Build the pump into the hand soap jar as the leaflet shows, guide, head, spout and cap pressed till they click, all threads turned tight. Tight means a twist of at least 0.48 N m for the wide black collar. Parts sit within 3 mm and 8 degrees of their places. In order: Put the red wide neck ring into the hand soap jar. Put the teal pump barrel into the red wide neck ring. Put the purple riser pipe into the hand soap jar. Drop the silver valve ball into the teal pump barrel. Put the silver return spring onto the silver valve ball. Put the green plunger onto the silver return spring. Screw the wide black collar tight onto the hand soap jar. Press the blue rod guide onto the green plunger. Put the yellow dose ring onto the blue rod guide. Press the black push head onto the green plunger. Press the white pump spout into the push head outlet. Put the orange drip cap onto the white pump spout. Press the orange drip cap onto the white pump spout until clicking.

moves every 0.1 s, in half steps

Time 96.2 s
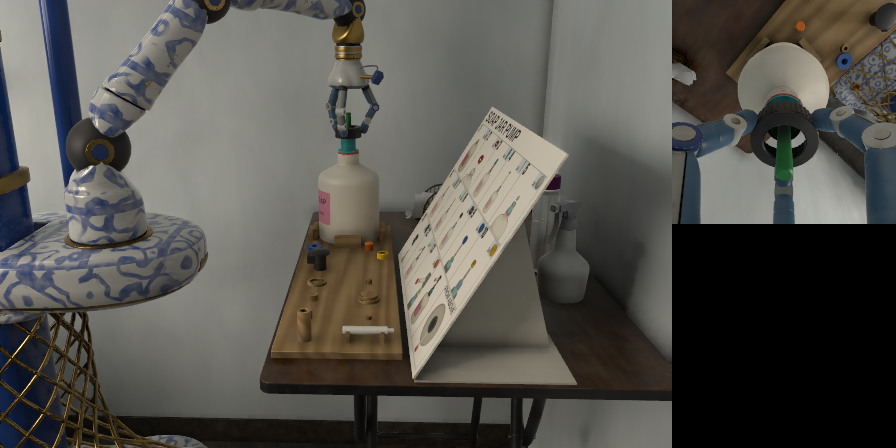C517 R508552605500600500402500479052t500467646i530517646m470517646e441484559

R500510500
R500510500
R500510500
R500510498
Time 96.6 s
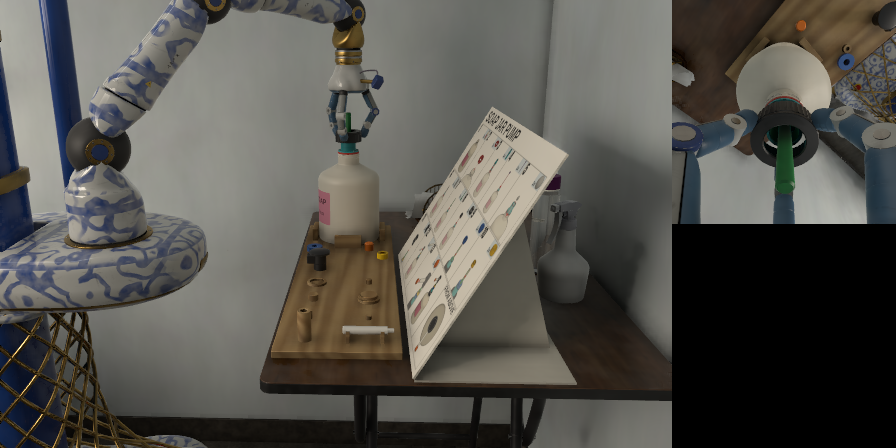C517 R508554605500600500402500479052t500467646i530517646m470517646e441484559

R500510498
R500508500
R500510500
R500510500
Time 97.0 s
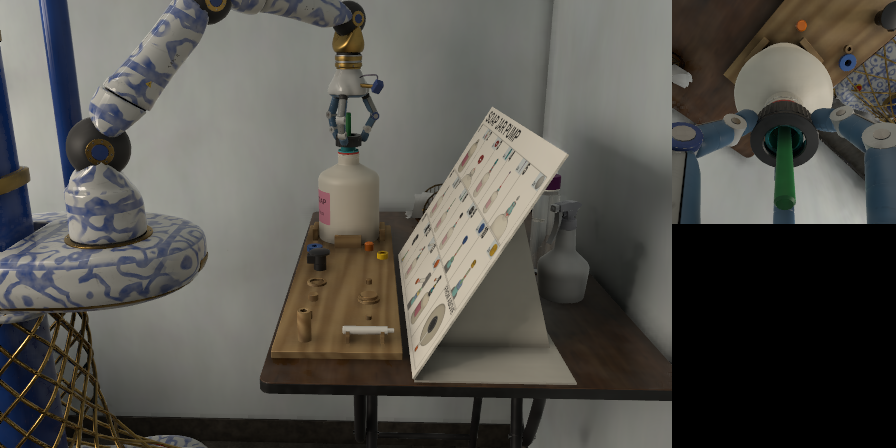C517 R508556605500600500402500479052t500467646i530517646m470517646e442484559

R500510500
R500510500
R500510500
R500510498
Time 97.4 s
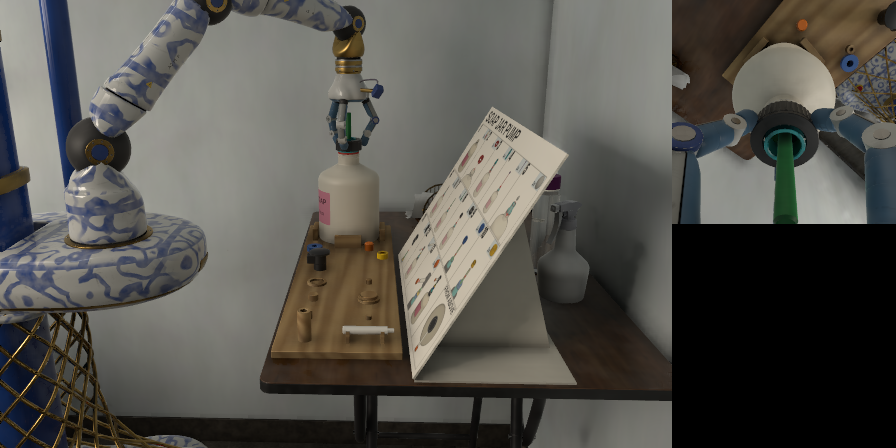C517 R508559605500600500402500479052t500467646i530517646m470517646e442485559

R500510498
R502510498
R502510500
R500510500
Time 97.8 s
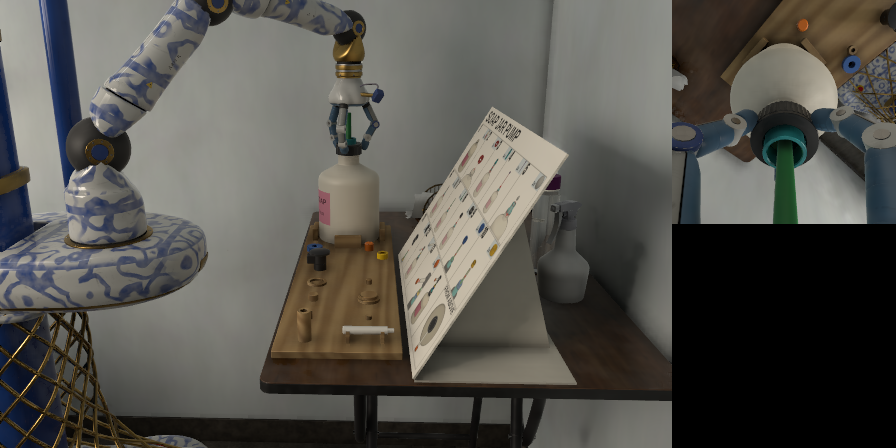C517 R508561605500600500402500479052t500467646i530517646m470517646e442485559

R500510498
R500512498
R500498500
hold
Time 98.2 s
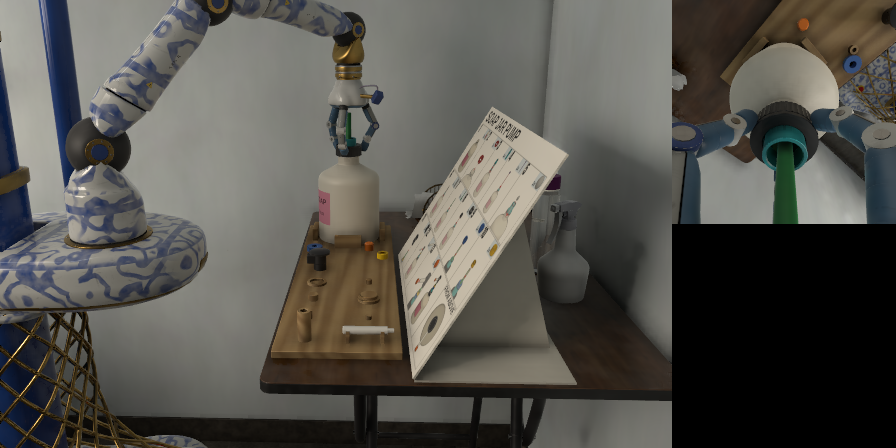C517 R508561605500600500402500479052t500467646i530517646m470517646e442485559

hold
R500500498
hold
hold
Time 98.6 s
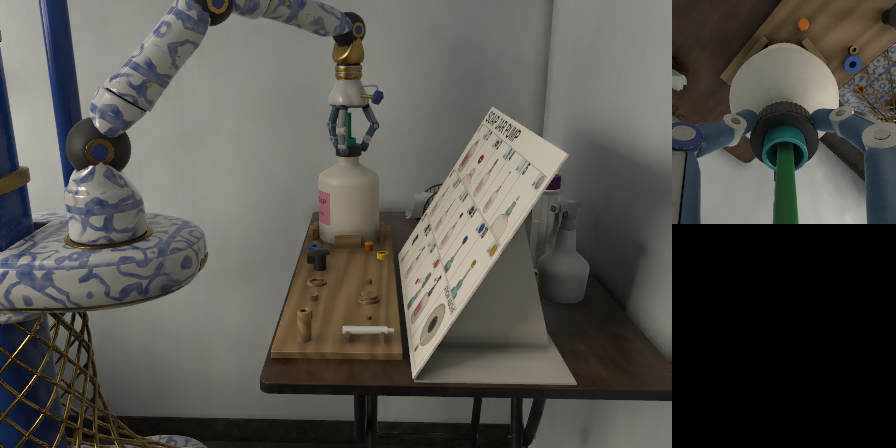C517 R508561605500600500402500479052t500467646i530517646m470517646e442485559

R502500498500502500500
R502502498500524500500
R502502498500552500500
R502502498500578500500
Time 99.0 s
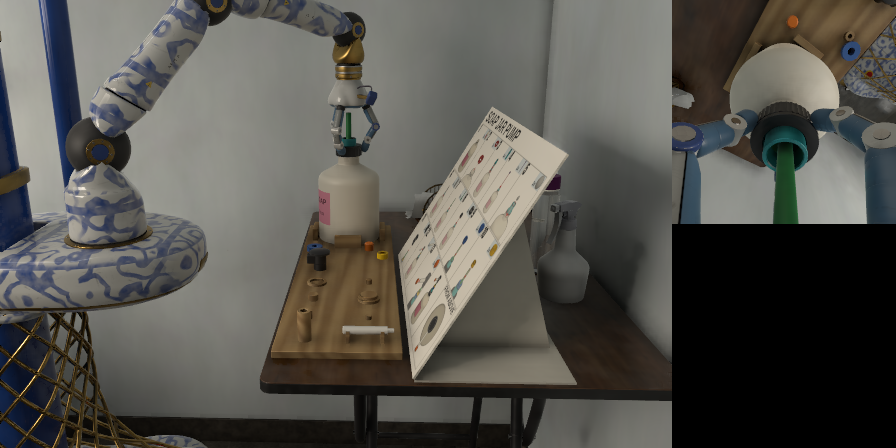C517 R508562605500600500400500505052t500467646i530517646m470517646e442485560

R500504498500596500500
R502504498500602502500
R502504498500604502500
R502504498498606500500
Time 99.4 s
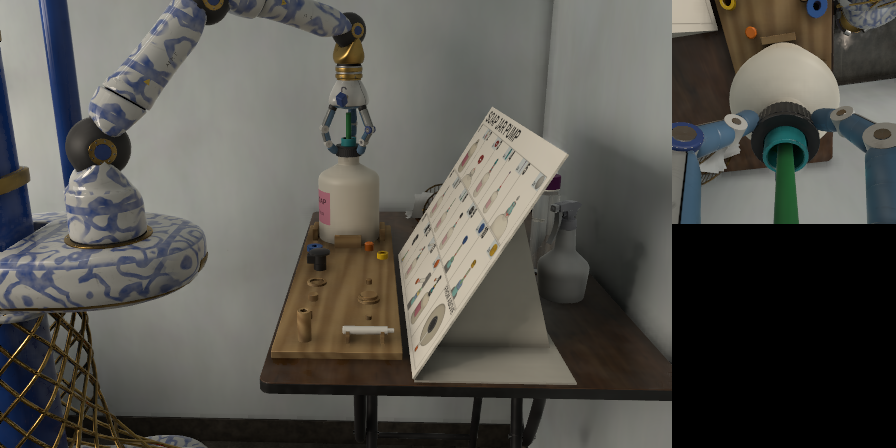C517 R508562605500600500431500573052t500468646i530517646m470518646e440485563

R500502500498606500500
R502504500500604502500
R502504500500604500500t500508498i486494496m513491496
R502504500500606500500
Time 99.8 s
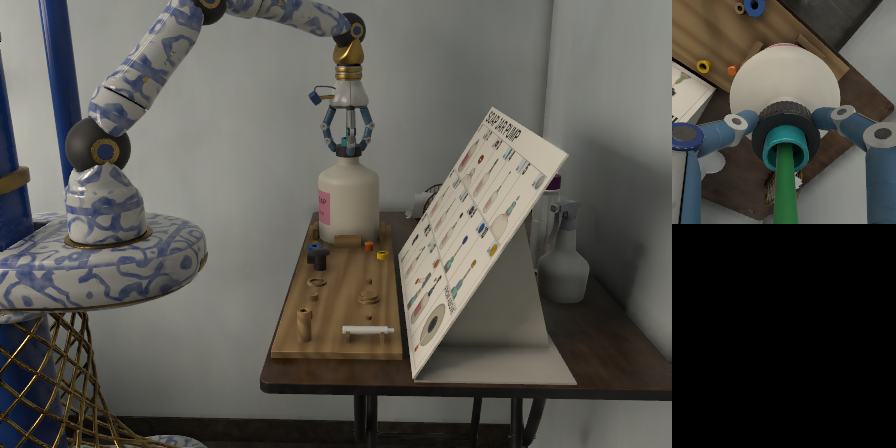C517 R508562605500600500502500600052t500467646i531517646m471518646e439485566

R502504500500606500500
R502504500500604500500
R502504500500604500500
R502502500500606502500t500509497i484495495m511491496
